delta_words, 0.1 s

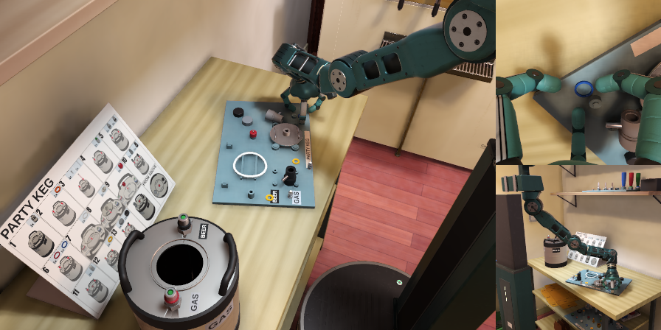R 175 893 1047, 1 100 0, -91 1 -41, 46, tips 0 -32 136, 27 16 137, -27 16 137. Base. Camera 1705, 0 73 68, 100 0 0

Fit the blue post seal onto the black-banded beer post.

R down 3 tipaway 0 close 1t500500500i500500500m500500500 B500500500
